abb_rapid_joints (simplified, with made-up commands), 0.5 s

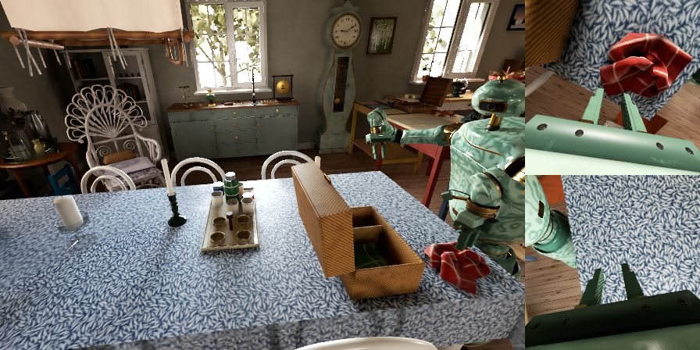R joints 76 50 -36 112 155 -135 5, 469 -211 178, -12 44 -89, 96 27 0, 31. L joints 132 95 -102 134 142 -126 26, 363 398 141, 1 0 -100, -84 -54 -1, 31. Torso joints 177. Base. Camera 857 1073 683, 16 -88 -44, -99 -17 -3
T_ROB_R: MoveAbsJ [76.3,50.2,-36.1,112.3,154.5,-134.5,4.6], v10, fine, tool0;
T_ROB_R: g_MoveTo 30.9;
T_ROB_L: MoveAbsJ [132.4,95.1,-102.1,133.6,142.0,-126.0,26.4], v10, fine, tool0;
T_ROB_L: g_MoveTo 30.6;
Set_torso [177.4];
Set_base [0.0,0.0,0.0];

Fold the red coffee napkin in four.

T_ROB_L: MoveAbsJ [130.6,98.8,-105.0,134.2,135.4,-122.1,0.1], v60, fine, tool0;
